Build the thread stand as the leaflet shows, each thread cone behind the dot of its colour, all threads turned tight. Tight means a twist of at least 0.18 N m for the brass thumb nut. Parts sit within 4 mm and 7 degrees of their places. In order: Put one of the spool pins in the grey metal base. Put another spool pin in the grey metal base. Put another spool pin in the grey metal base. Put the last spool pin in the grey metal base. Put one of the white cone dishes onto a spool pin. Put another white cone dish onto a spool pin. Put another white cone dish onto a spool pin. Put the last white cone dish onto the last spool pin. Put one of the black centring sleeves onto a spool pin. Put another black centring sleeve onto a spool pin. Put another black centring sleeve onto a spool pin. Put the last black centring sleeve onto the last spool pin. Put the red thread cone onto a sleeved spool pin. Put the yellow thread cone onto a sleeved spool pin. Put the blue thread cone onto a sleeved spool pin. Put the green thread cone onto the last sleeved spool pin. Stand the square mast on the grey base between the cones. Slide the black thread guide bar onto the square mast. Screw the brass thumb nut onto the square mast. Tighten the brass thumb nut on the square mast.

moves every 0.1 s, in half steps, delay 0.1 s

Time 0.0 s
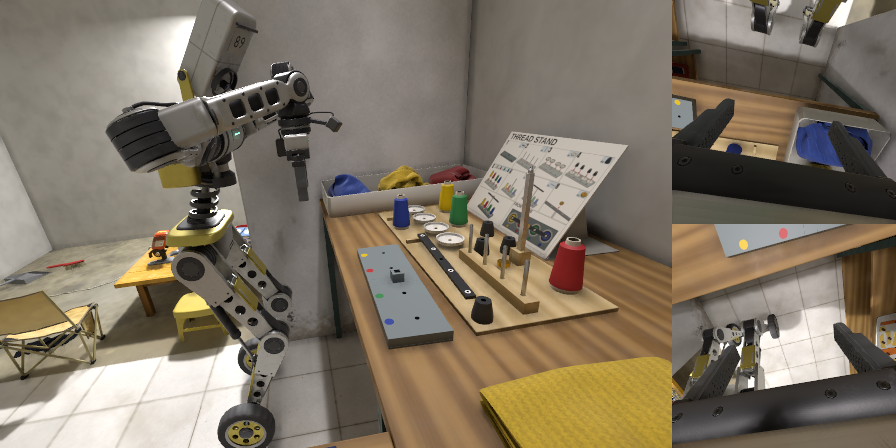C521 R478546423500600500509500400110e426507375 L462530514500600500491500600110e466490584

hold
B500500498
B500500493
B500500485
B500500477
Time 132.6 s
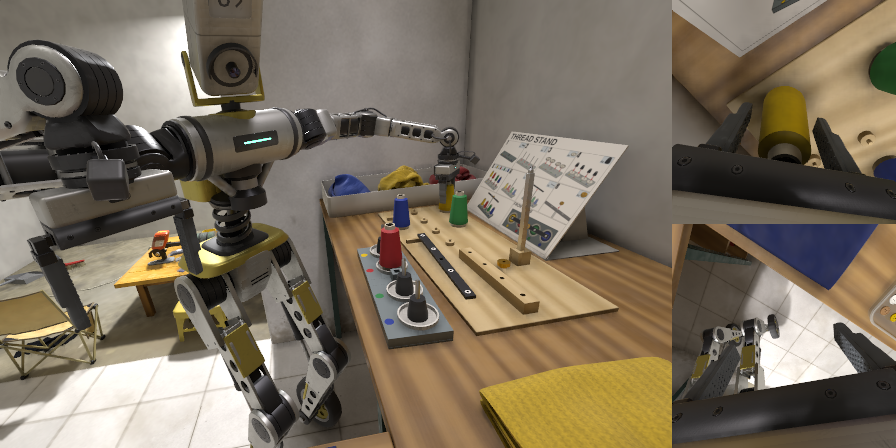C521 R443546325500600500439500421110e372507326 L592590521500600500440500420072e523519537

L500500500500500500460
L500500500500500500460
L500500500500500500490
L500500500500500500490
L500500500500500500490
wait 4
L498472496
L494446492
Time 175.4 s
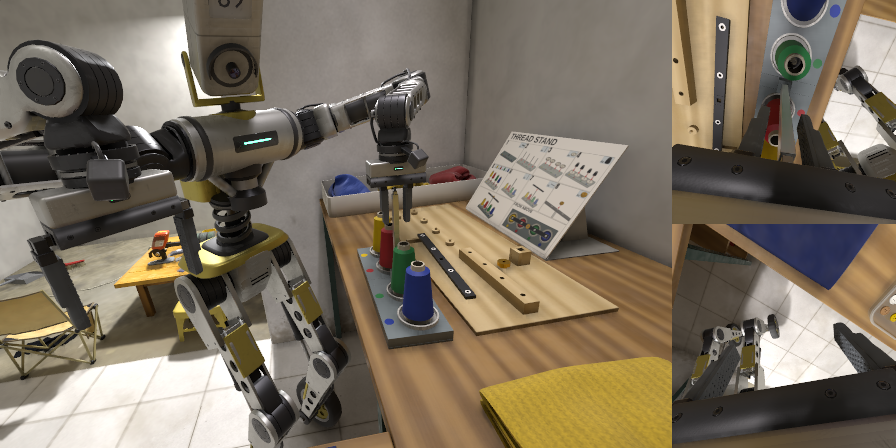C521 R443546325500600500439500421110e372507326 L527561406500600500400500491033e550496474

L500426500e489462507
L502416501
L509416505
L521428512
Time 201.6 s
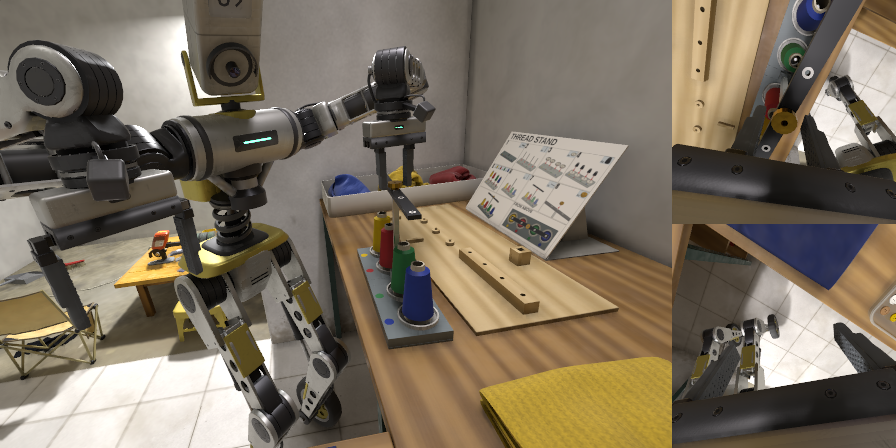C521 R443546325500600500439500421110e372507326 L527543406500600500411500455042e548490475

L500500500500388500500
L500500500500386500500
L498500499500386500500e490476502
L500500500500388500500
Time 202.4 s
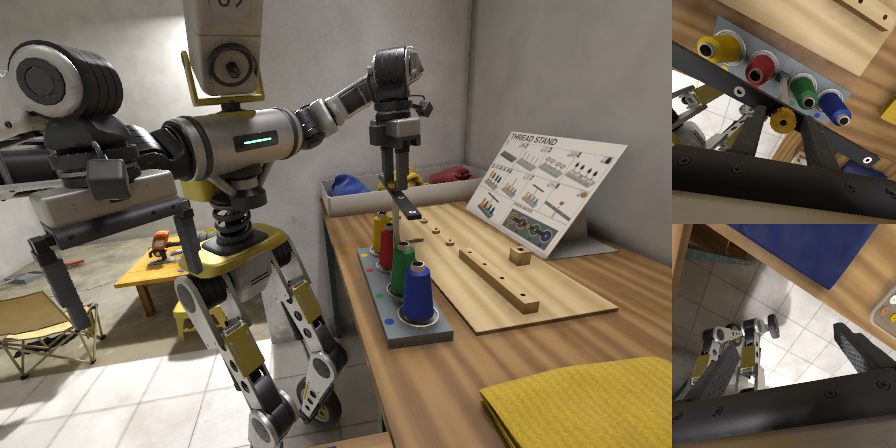C521 R443546325500600500439500421110e372507326 L527543406500600500553500415042e545482475

L500500500500394500500
L500500500500434500500
L500500500500476500500
hold
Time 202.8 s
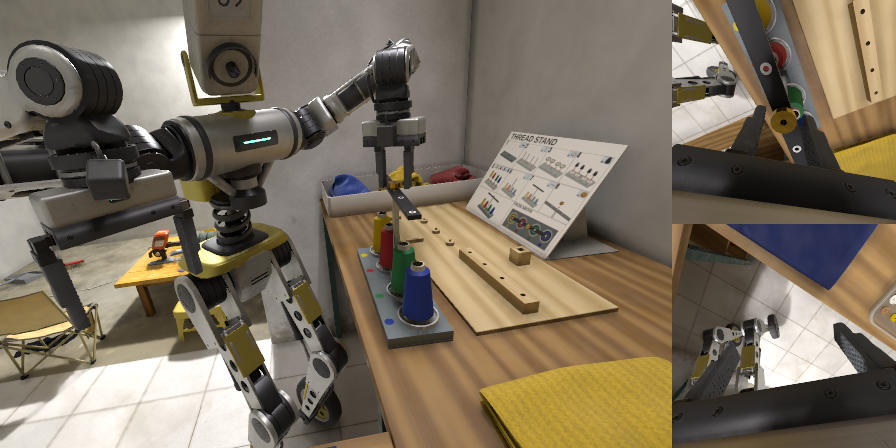C521 R443546325500600500439500421110e372507326 L527543406500600500587500451042e543479475

hold
L500500500500546500460
L500500500500592500460
L500500500502612501473
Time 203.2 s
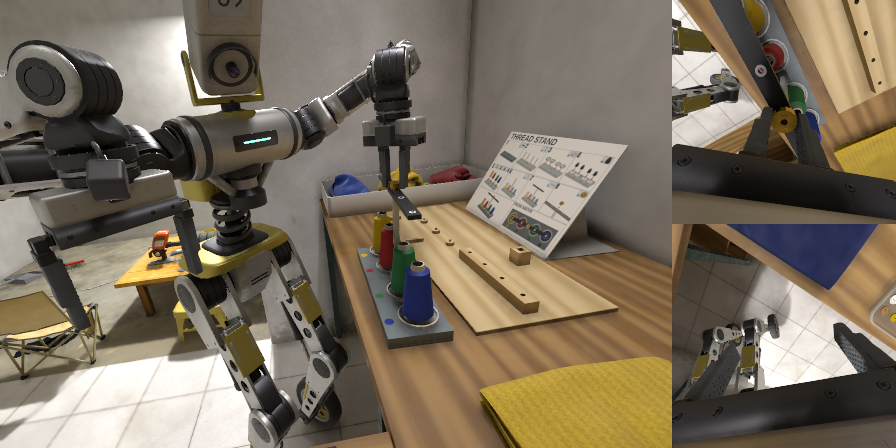C521 R443546325500600500439500421110e372507326 L527543406500600500567500426027e544481475

L500500500500612500500
L500500500500612500500e508518499
L500500500500614500500
L500500500500614500500
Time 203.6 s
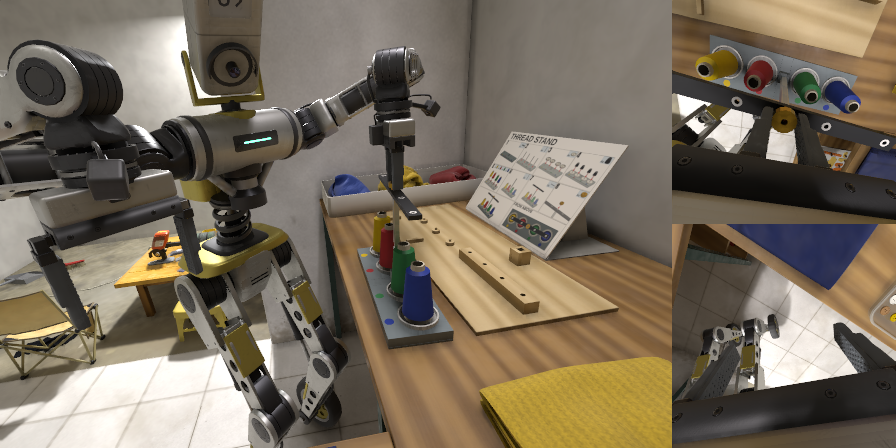C521 R443546325500600500439500421110e372507326 L527543406500600500490500400027e546485475

L502500501500612500500
L500500500500612500500
L500500500501612498500e504514495
L500500500501612498500
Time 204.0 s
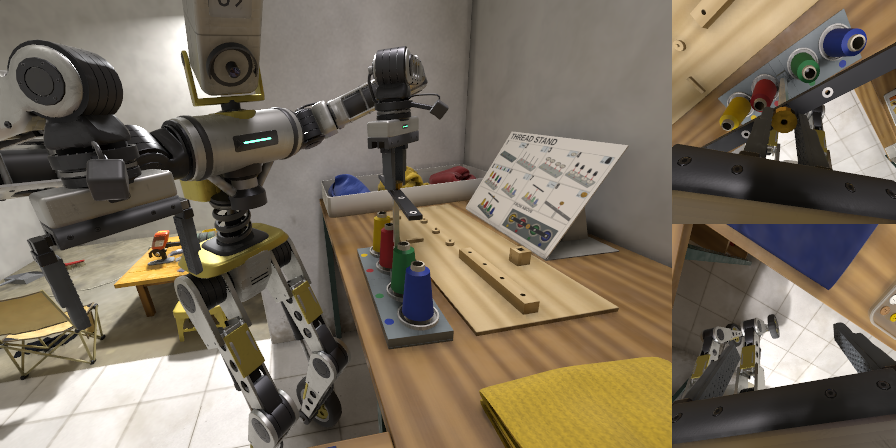C521 R443546325500600500439500421110e372507326 L527543406500600500420500440027e548490475

L500500500500612500500
L502500501500614500500e505514497
L500500500498614499500
L500500500498612499500
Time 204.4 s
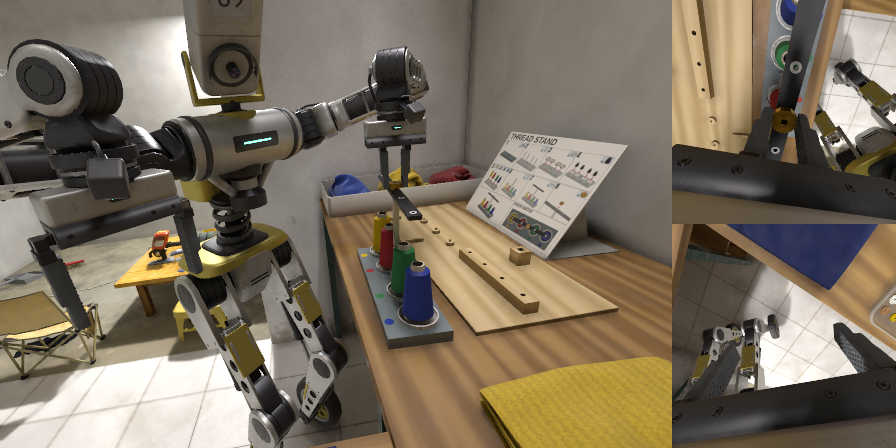C521 R443546325500600500439500421110e372507326 L527543406500600500402500519027e549493474

L501500498500612500500
L501500498500612500500e503512497
L500500500498614499500
L500500500498614499500
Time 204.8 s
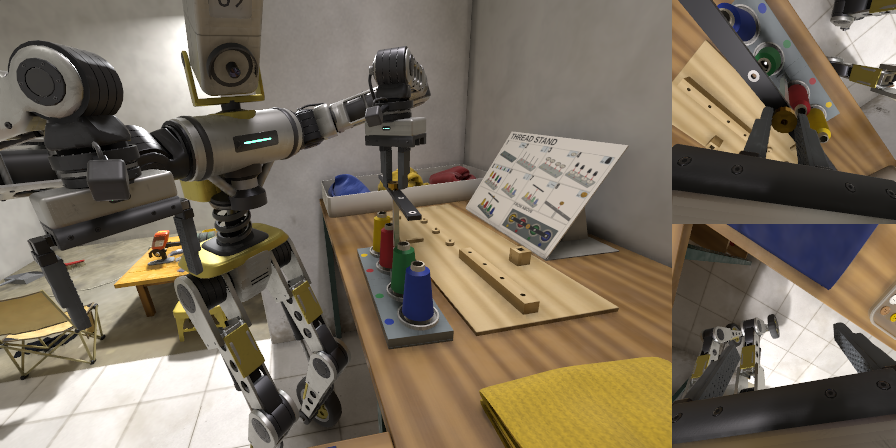C521 R443546325500600500439500421110e372507326 L527543406500600500447500585027e550497473

L501500498498612499500
L501500498498612499500e503512497
L498500499498612499500
L498500499498614499500
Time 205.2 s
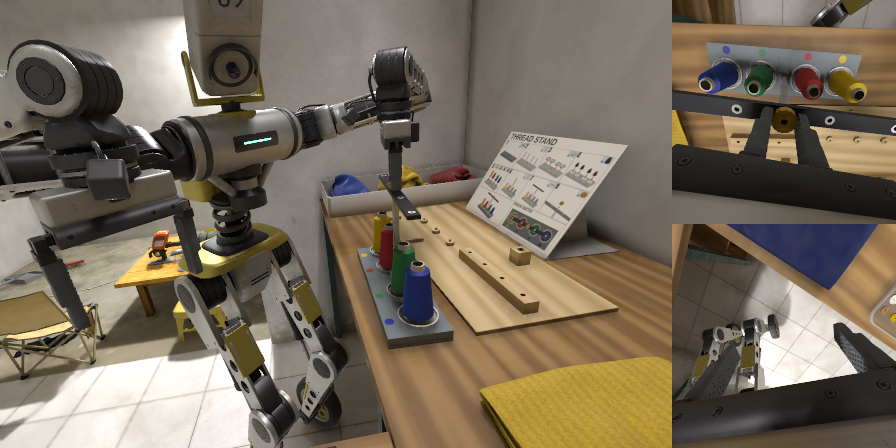C521 R443546325500600500439500421110e372507326 L527543406500600500527500596027e551500473

L500500500500614500500
L500500500500612500500e501508498
L500500500500612500500
L500500500500614500500
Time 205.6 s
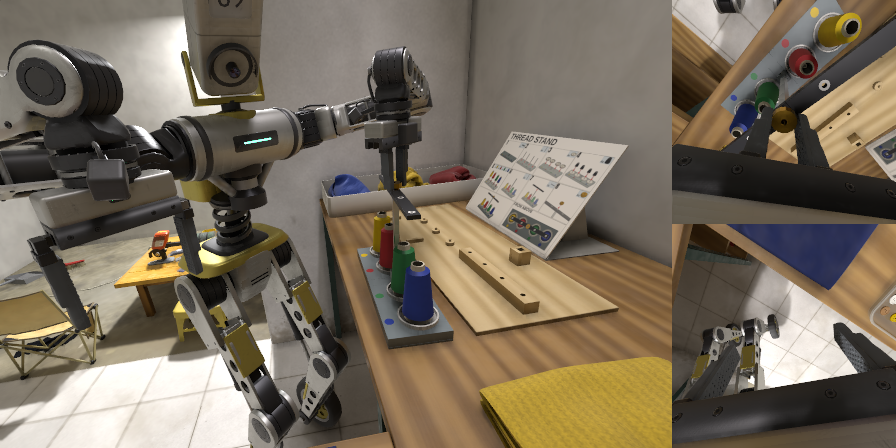C521 R443546325500600500439500421110e372507326 L527543406500600500589500545027e551503472

L500500500500598500515
L500500500500520500500
L500500500500438500500e499488504
L500500500500396500500
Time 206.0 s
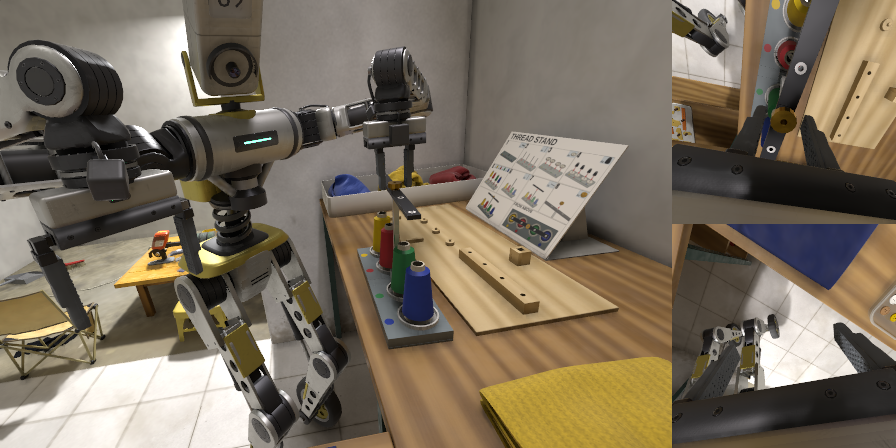C521 R443546325500600500439500421110e372507326 L527543406500600500596500528042e551503472

L500500500500388500500
L500500500500386500500
L500500500500386500500
L500500500499388502500e496482507
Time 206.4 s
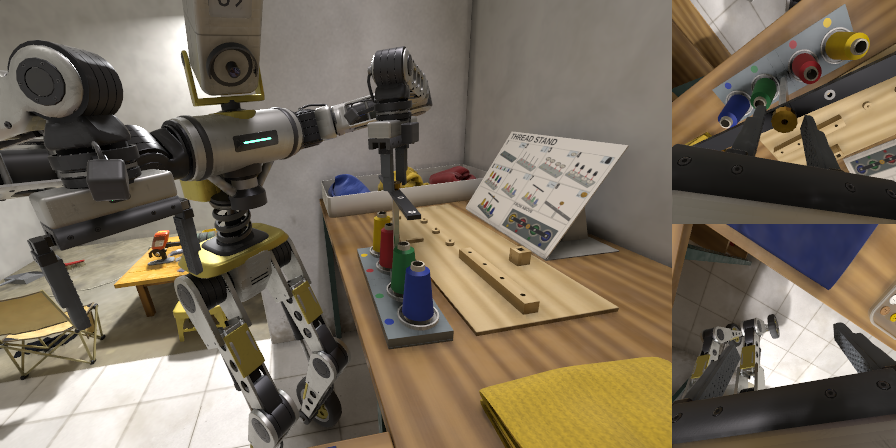C521 R443546325500600500439500421110e372507326 L527543406500600500544500590042e551501472

L500500500499388502500
L500500500500388500500
L500500500500388500500
L500500500500386500500
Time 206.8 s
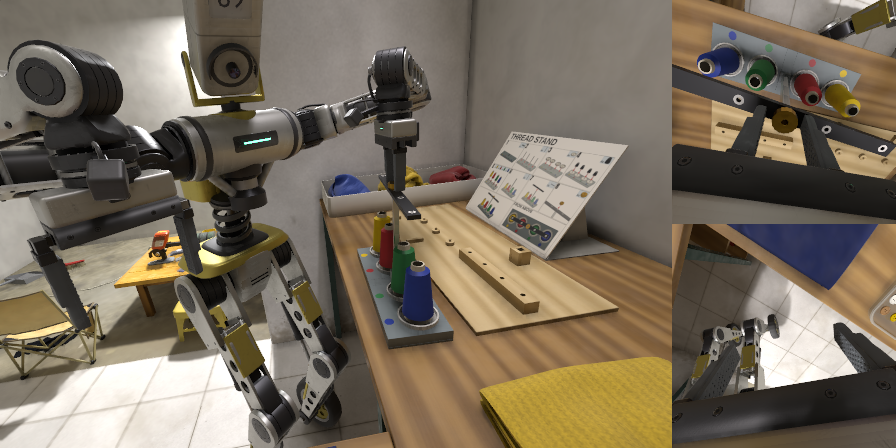C521 R443546325500600500439500421110e372507326 L527543406500600500464500593042e550498473

L500500500500386500500e496482505
L500500500500388500500
L500500500500388500500
L500500500500388500500
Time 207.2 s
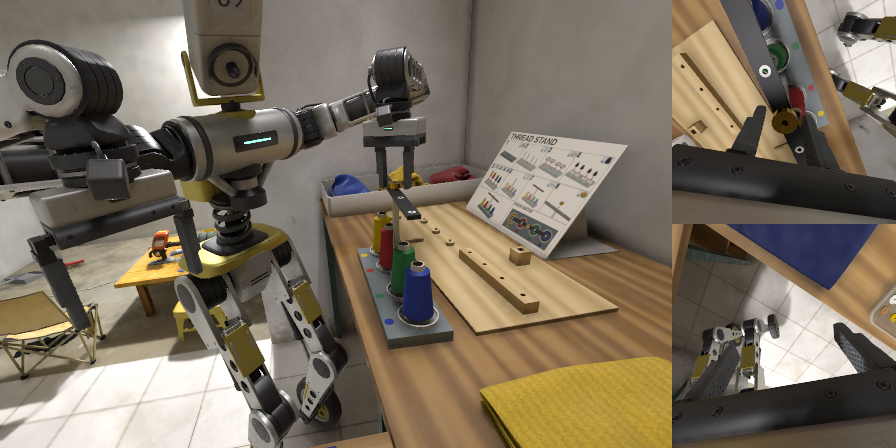C521 R443546325500600500439500421110e372507326 L527543406500600500407500536042e550495474

L500498500500388500500e493478502
L500500500500388500500
L500500500500388500500
L499500502500388500500
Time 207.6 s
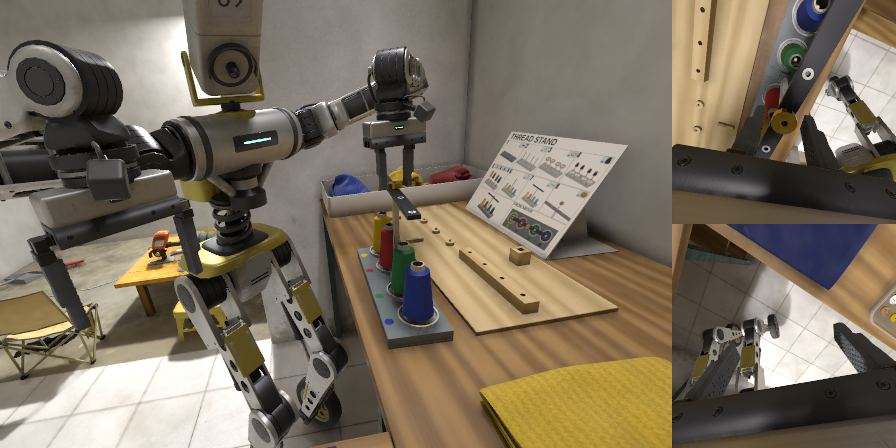C521 R443546325500600500439500421110e372507326 L527543406500600500410500455042e548491475

L500500500500386500500e492478504
L500500500500386500500
L500498500500388500500
L500500500500388500500
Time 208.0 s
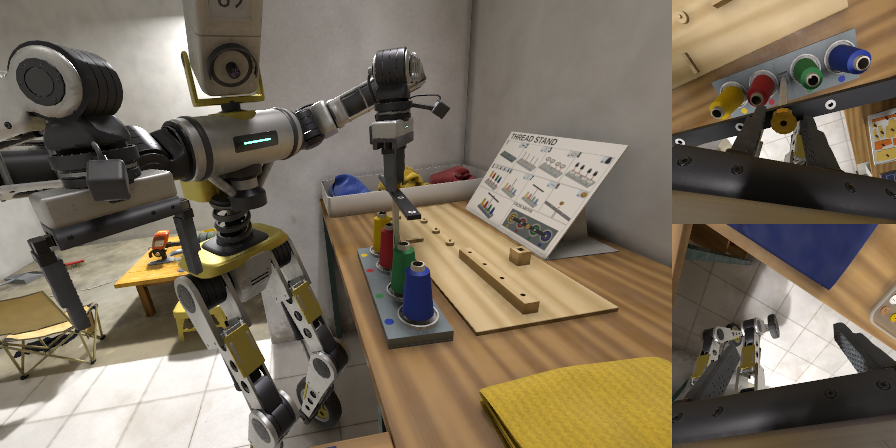C521 R443546325500600500439500421110e372507326 L527543406500600500473500404042e547487475

L500500500500388500500
L500500500500388500500e489474501
L500500500500388500500
L500500500500388500500
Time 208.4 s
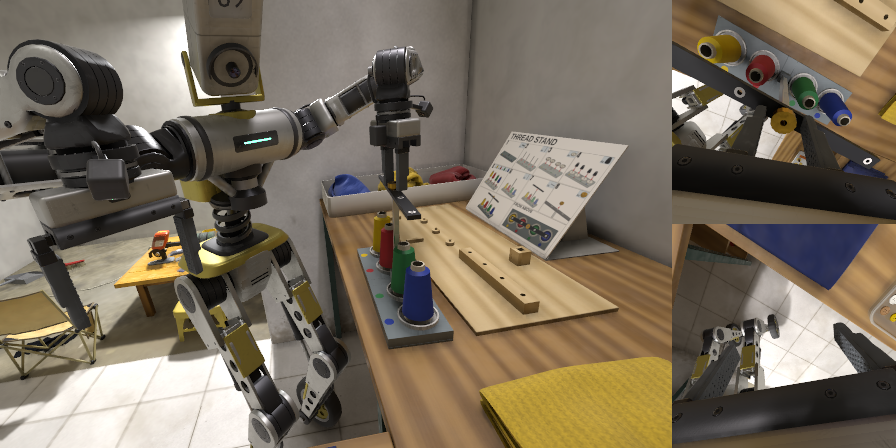C521 R443546325500600500439500421110e372507326 L527543406500600500553500415042e545482476

L500500500500394500500
L500500500500432500500
hold
hold
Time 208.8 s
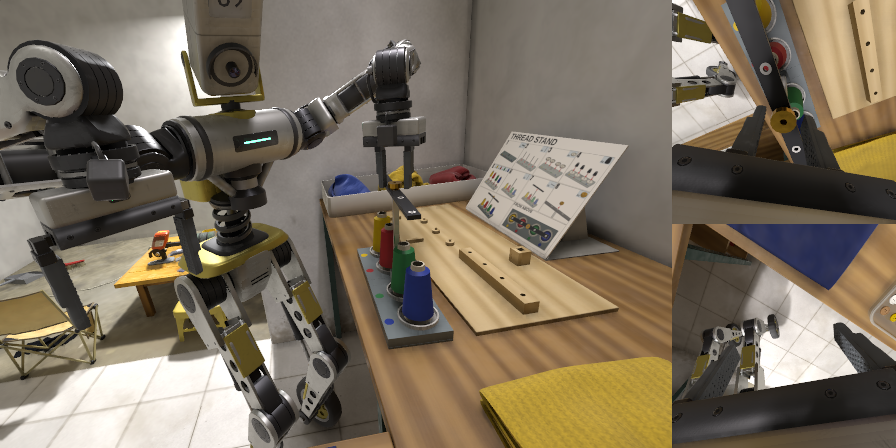C521 R443546325500600500439500421110e372507326 L527543406500600500587500451042e543479476

hold
L500500500500546500460
L500500500500592500460
L500500500500612500473
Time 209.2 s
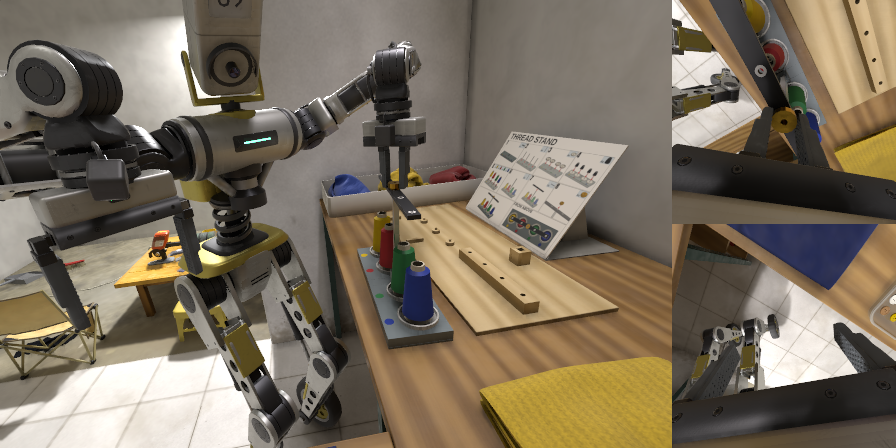C521 R443546325500600500439500421110e372507326 L527543406500600500567500426026e545482476

L500500500500612500500e508518499
L500500500500612500500
L501500498500612500500
L501500498500614500500
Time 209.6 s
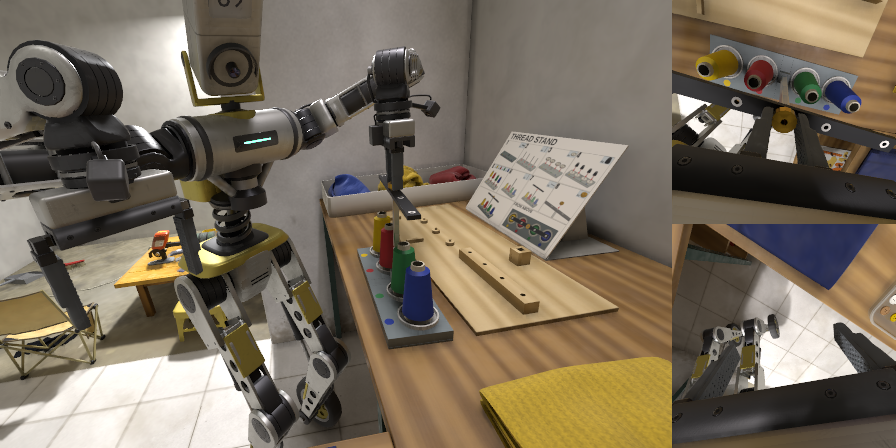C521 R443546325500600500439500421110e372507326 L527543406500600500480500402026e547486475

L500500500500614500500
L500500500500612500500e506514500
L500500500500612500500
L500500500498612499500
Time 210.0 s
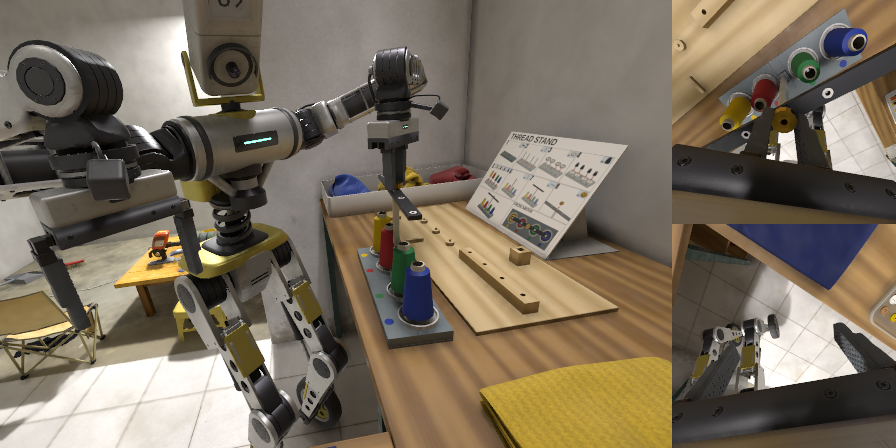C521 R443546325500600500439500421110e372507326 L527543406499600500420500440026e548490474

L500500500498612499500
L500500500500614500500e504512498
L500500500500614500500
L500500500500612500500
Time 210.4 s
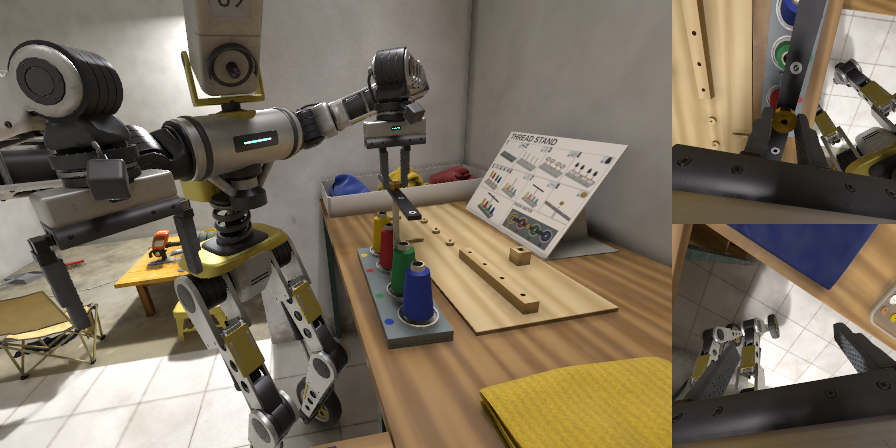C521 R443546325500600500439500421110e372507326 L527543406500600500402500519026e549493474

L500500500500612500500
L501500498500612500500
L500500500500614500500e503512497
L500500500498614499500
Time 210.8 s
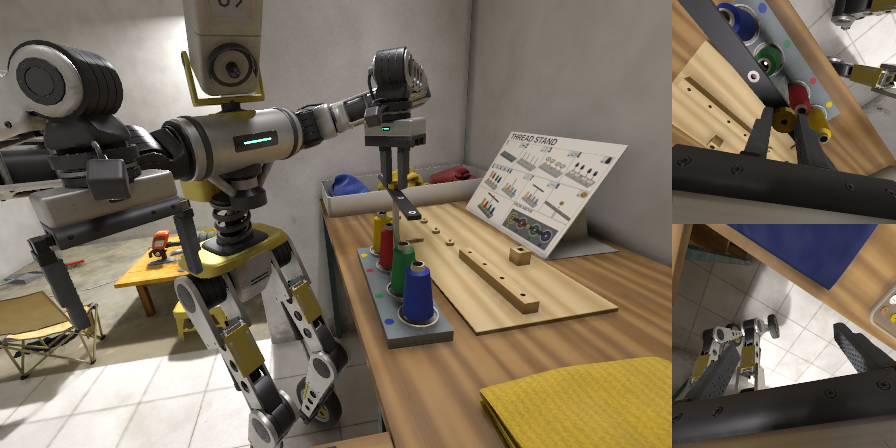C521 R443546325500600500439500421110e372507326 L527543406500600500447499585026e550497473

L500500500498612499500
L501500498500612500500
L501500498500612500500e503510497
L500500500500614500500
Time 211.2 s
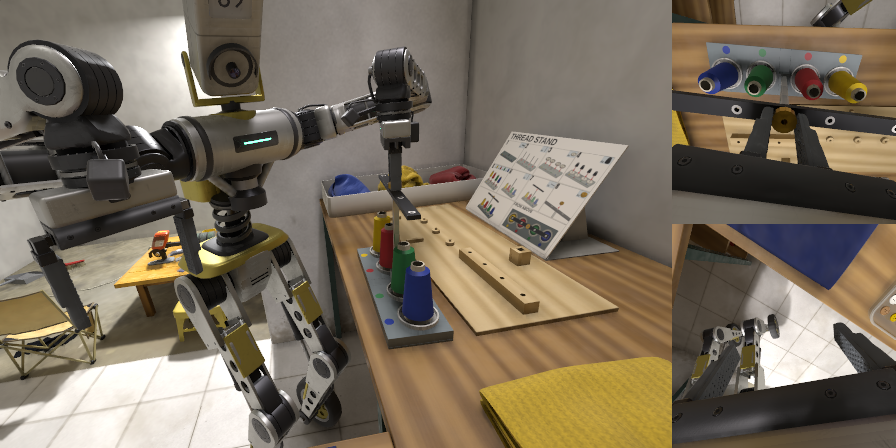C521 R443546325500600500439500421110e372507326 L527543406500600500527500596026e551500472

L500500500498614499500
L500500500498612499500
L500500500500612500500
L500500500500612500500e501510498
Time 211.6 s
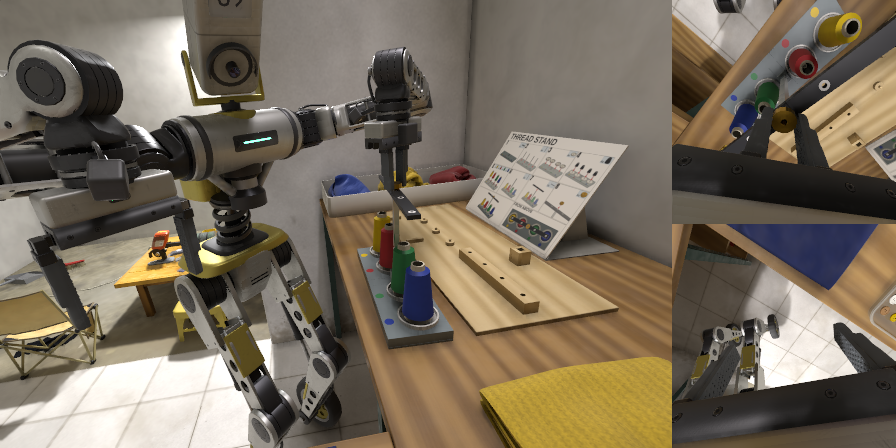C521 R443546325500600500439500421110e372507326 L527543406500600500589500545026e551504472

L500500500500598500516
L500500500500522500500
L500500500500438500500
L500500500500396500500e497484503
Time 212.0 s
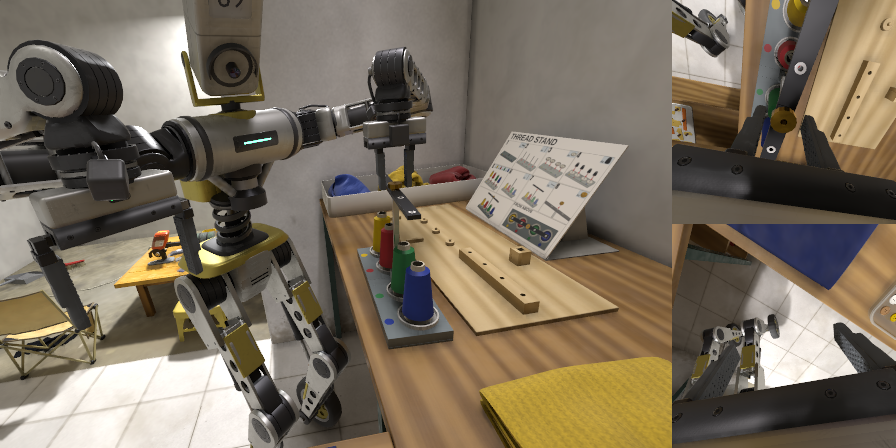C521 R443546325500600500439500421110e372507326 L527543406500600500596500528042e551504472

L500500500500388500500
L500500500500386500500
L500500500500386500500
L500500500500388500500e498484506
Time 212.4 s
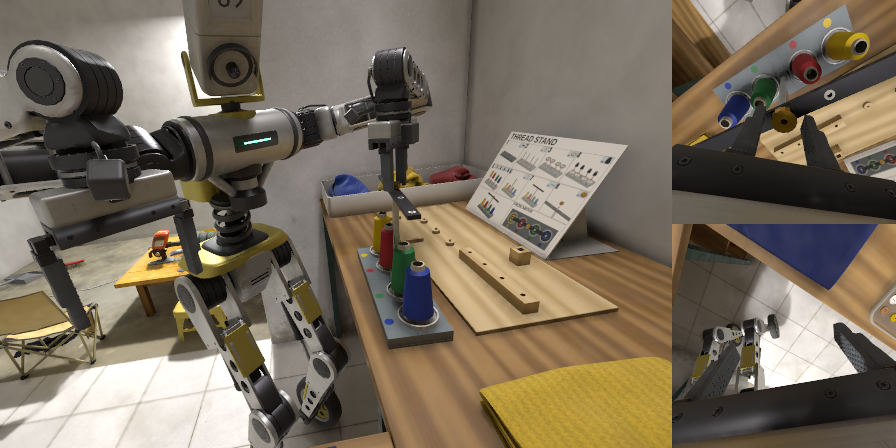C521 R443546325500600500439500421110e372507326 L527543406500600500544500590042e551501472

L500500500500388500500
L500500500500386500500
L500500500500386500500
L500500500500388500500e496482505
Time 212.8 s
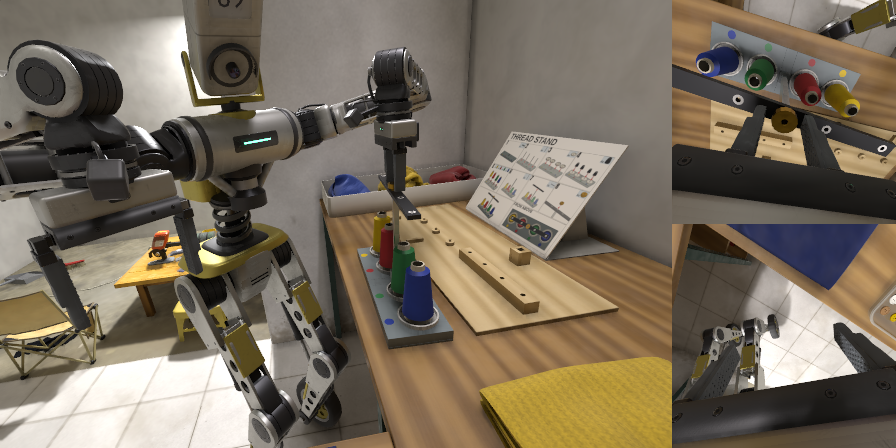C521 R443546325500600500439500421110e372507326 L527543406500600500463500593042e550498473

L500500500500388500500
L500498500498388499500
L500500500498388499500
L500500500500388500500e495480503
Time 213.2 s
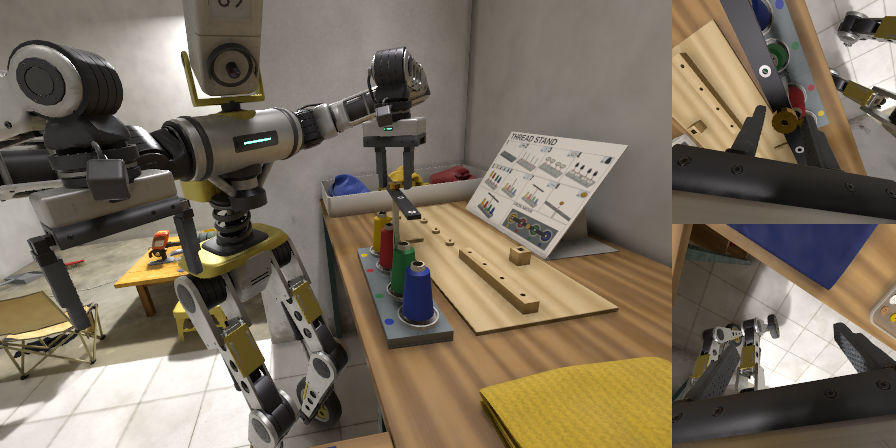C521 R443546325500600500439500421110e372507326 L527543406500600500407500536042e550495474

L500500500500388500500
L500498500500388500500
L500500500500388500500
L500500500500386500500
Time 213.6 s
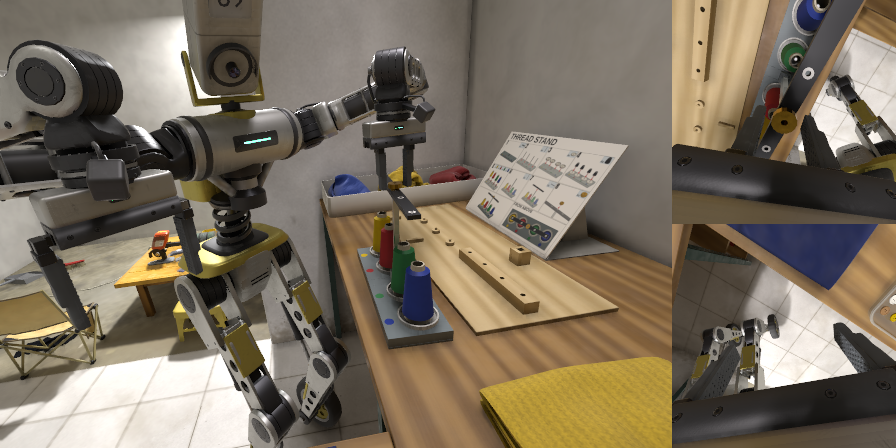C521 R443546325500600500439500421110e372507326 L527543406500600500410500455042e548491474

L500500500500386500500e492478504
L498500499500388500500
L500500500500388500500
L500500500500388500500
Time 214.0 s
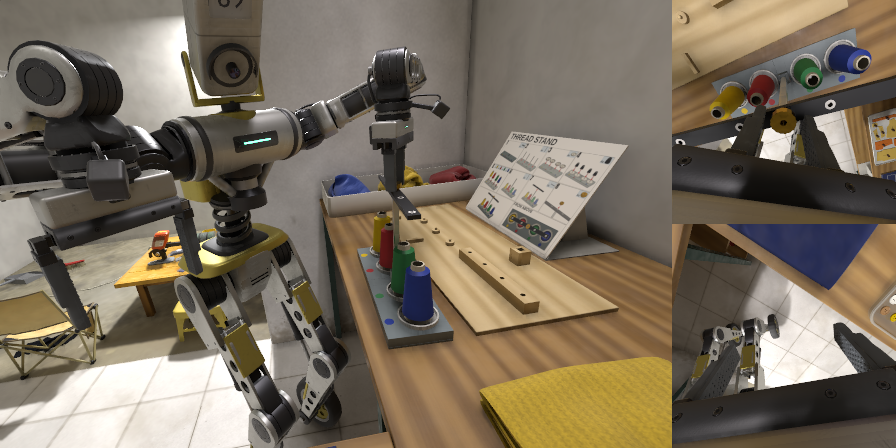C521 R443546325500600500439500421110e372507326 L527543406500600500473500404042e547487475

L500500500500388500500e490476502
L500500500500388500500
L500500500500388500500
L500500500500388500500
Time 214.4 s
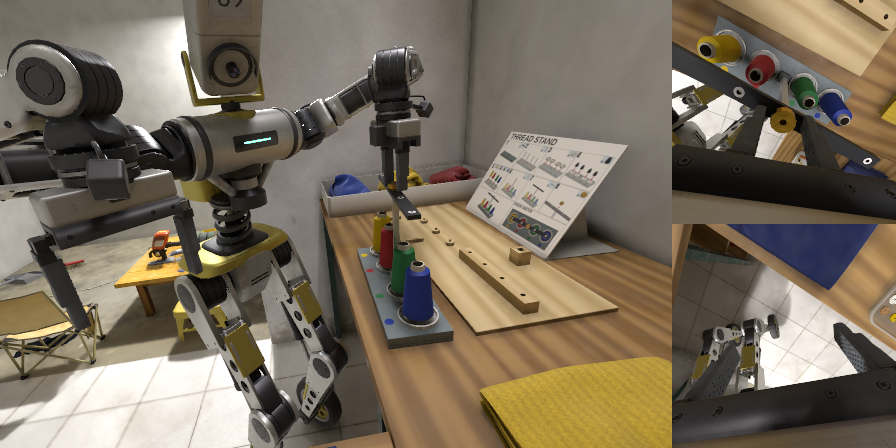C521 R443546325500600500439500421110e372507326 L527543406500600500553500415042e545482475

L500500500500394500500
L500500500500432500500
hold
hold
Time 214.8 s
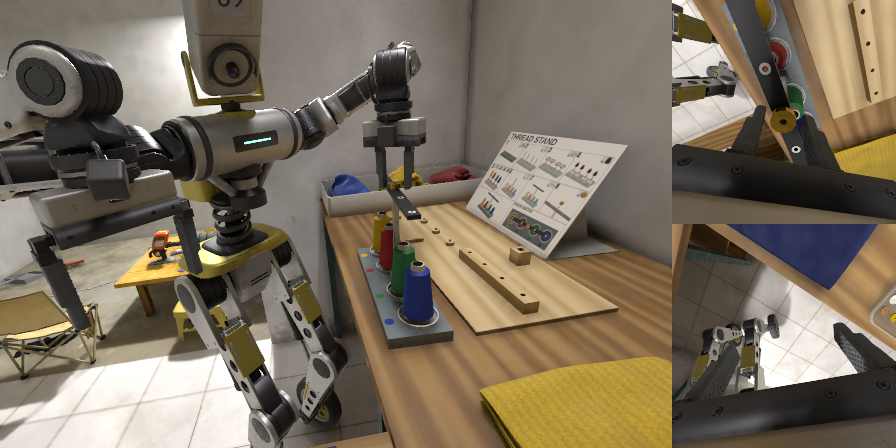C521 R443546325500600500439500421110e372507326 L527543406500600500587500451042e544480476

hold
L500500500500546500460
L500500500500592500460e507514498
L500500500500612500473
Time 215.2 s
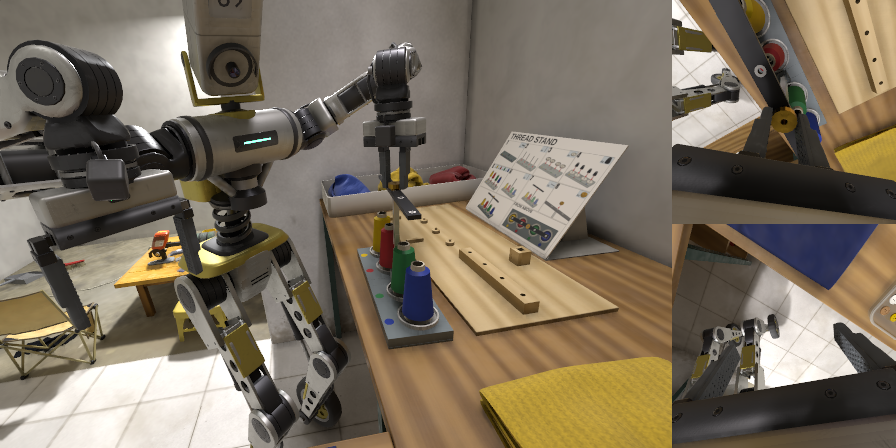C521 R443546325500600500439500421110e372507326 L527543406500600500567500426027e545482475

L500500500500612500500
L500500500500612500500
L502500501500612500500
L502500501500612500500e506514500
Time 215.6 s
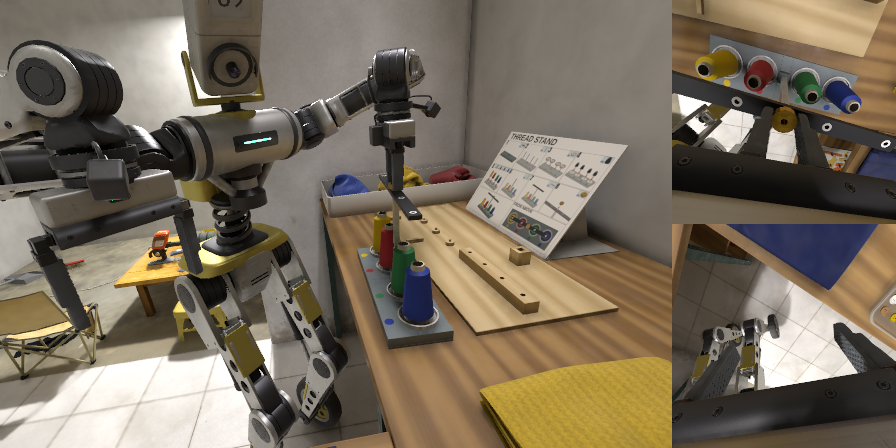C521 R443546325500600500439500421110e372507326 L527543406500600500491500400027e547487475

L500500500500614500500
L500500500500614500500
L500500500498612499500
L500500500498612499500
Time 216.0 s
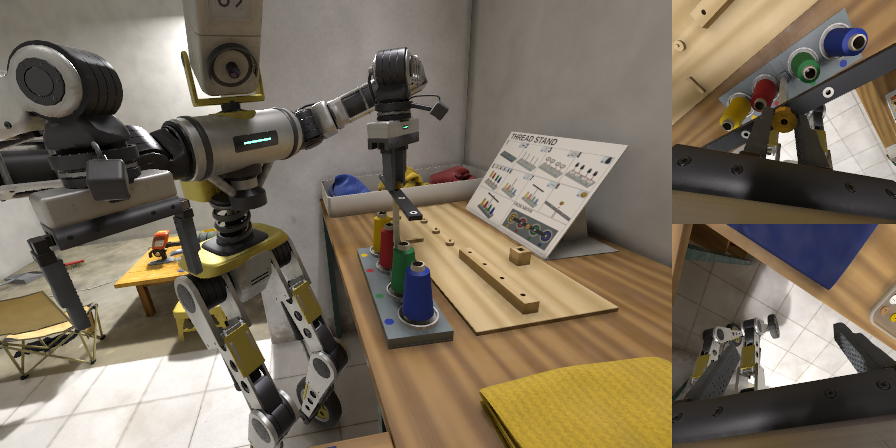C521 R443546325500600500439500421110e372507326 L527543406500600500420500440027e548490475

L500500500500614500500
L501500498500612500500e504512498
L500500500500612500500
L500500500498612499500
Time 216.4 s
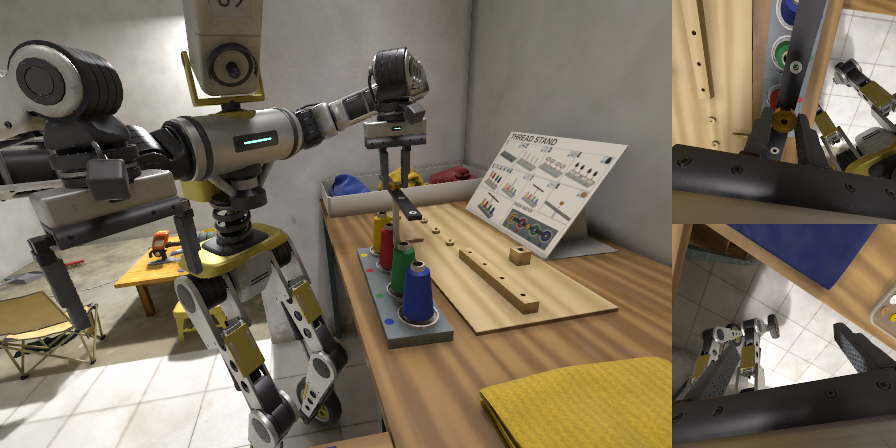C521 R443546325500600500439500421110e372507326 L527543406500600500402499518027e549494474

L500500500498614499500
L501500498500614500500
L501500498500612500500e503510497
L500500500498612499500
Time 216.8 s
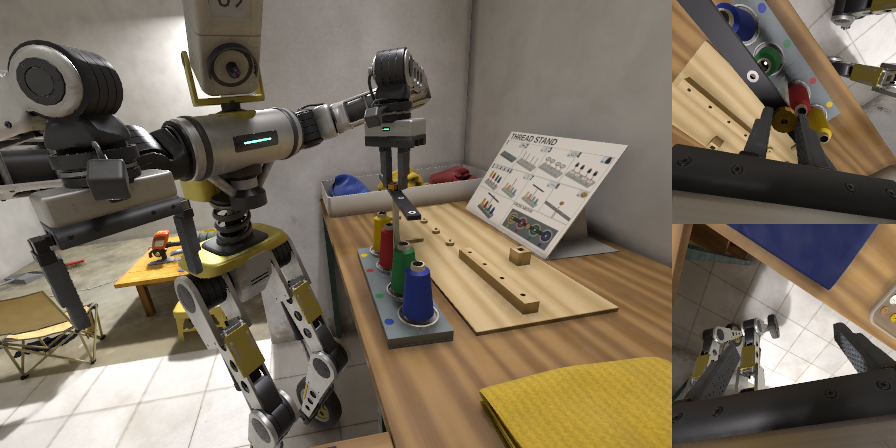C521 R443546325500600500439500421110e372507326 L527543406500600500447499585027e550498473

L500500500498612499500
L500500500500614500500
L500500497500614500500
L498500499500612500500e501506498
